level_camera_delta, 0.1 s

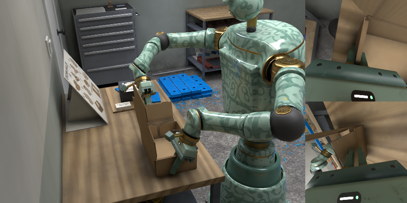R -47 627 1116, 19 70 -69, -19 71 68, 12. L 29 713 850, -44 89 -11, -25 0 97, 9. Base. Camera 736, -3 46 89, 100 6 0

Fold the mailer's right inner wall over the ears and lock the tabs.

R500501497500500500500 L499502500500500502491
